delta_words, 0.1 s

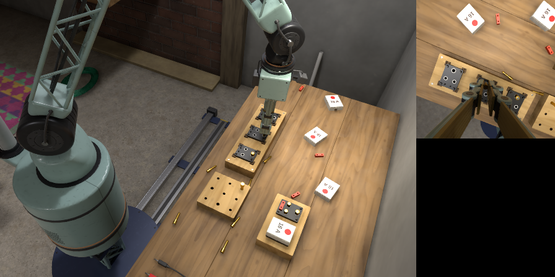R 187 795 750, 0 100 0, -23 0 -97, 10. Base. Camera 886, 0 75 66, 100 0 0

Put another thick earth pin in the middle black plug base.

R down 12 tipaway 0 close 10
